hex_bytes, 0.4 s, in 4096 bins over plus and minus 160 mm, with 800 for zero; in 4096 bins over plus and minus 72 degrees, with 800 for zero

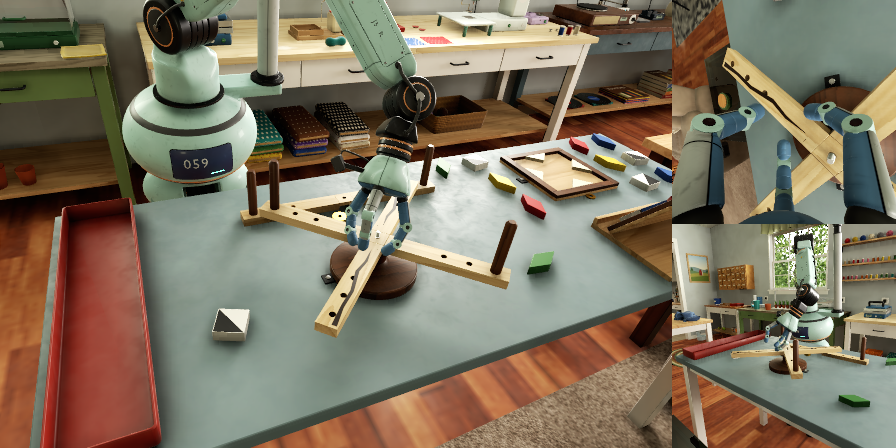R 85 484 629, -22 81 -54, 31 59 75, 52, tips 0 -34 146, 29 17 146, -30 17 146. Base. Camera 1371, 4 58 81, 100 -6 0

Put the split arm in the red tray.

8028AB8F4800800800A34800800800800800800800800800800800800
